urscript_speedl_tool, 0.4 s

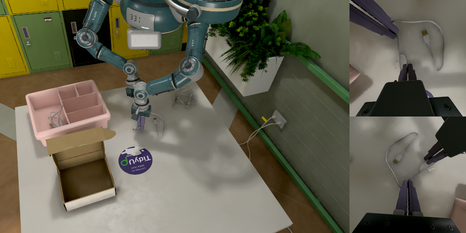R -72 984 945, 22 93 -31, -73 -6 -68, 3. L -59 986 848, 0 100 0, 99 0 -15, 3. Camera 1762, 7 72 69, 99 -10 0

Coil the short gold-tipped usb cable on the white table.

speedl(in_tool([0.000, 0.000, 0.000, 0.00, 0.00, 0.00]), a=5) # right
rq_move(255) # right
speedl(in_tool([-0.006, 0.002, 0.001, 0.00, 0.00, 1.71]), a=5) # left
rq_move(255) # left
